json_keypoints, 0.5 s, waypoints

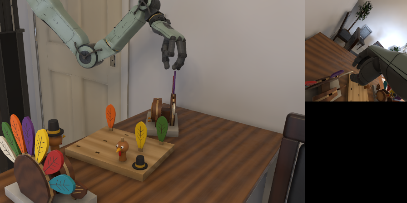R 739 -116 266, 3 -19 -98, 83 -54 13, 27, tips 20 33 148, 31 79 150, 8 80 149, -13 48 80. Camera 925 -1183 477, -22 92 -32, 97 24 4
{"arm": {"points": [735.6, -93.4, 383.5, 719.8, -103.3, 262.6, 759.1, -129.0, 268.9], "thumb": [19.5, 33.1, 148.5], "index": [30.7, 79.4, 150.0], "middle": [8.4, 79.9, 149.3], "ring": [-13.0, 48.3, 79.8]}}

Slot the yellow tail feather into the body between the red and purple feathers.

{"arm": {"points": [726.5, -227.1, 335.8, 714.7, -221.0, 214.2, 733.2, -264.4, 219.4], "thumb": [19.6, 33.3, 148.5], "index": [30.7, 78.8, 150.0], "middle": [8.3, 79.3, 149.3], "ring": [-13.1, 48.5, 79.1]}}
